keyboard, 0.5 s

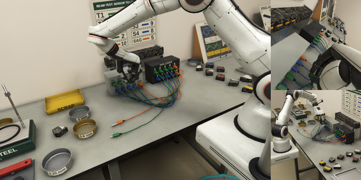R -68 418 866, -2 100 3, 87 0 49, 9, tips 22 53 175, 33 83 177, 9 83 177, -15 61 80, -31 59 72. Base. Camera 539, -4 49 87, 100 9 0

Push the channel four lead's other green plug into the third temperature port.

> a7 f22 w25 e4 x9
